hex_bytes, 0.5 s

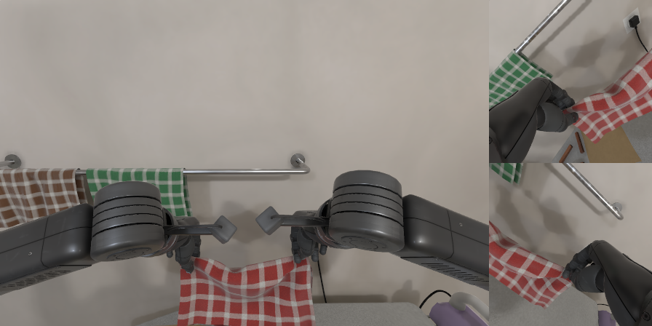R 109 281 355, -1 98 19, -5 -19 98, 0, tips 12 56 119, 21 49 123, 3 61 126, -12 48 119, -28 54 110. L -105 293 355, 1 98 19, -5 19 -98, 0, tips 16 -43 124, 21 -57 126, 4 -57 125, -13 -63 121, -28 -60 109. Base. Head 0 14. Camera 1533, 0 25 97, 100 0 0

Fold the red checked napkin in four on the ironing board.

7FF747AEB8EF7FC7FEFFF8008008008008008008008008008008008008008008008078B1AE56FD8137FEFFF800800800800800800800800800800800800800800800800800800800800
